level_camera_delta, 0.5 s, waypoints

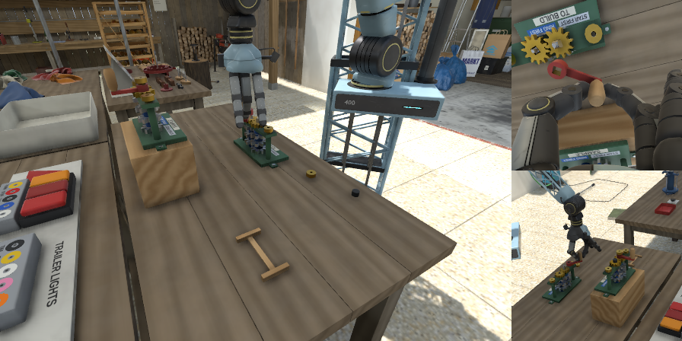R -38 243 747, 0 100 0, 20 0 -98, 15, tips 0 -21 175, 30 108 171, 0 18 177, -30 108 170. Base. Camera 436, -1 52 85, 100 2 0

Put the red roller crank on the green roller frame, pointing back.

R489472529500566500486t500522490i500500500m500466483r500500500 B500500500
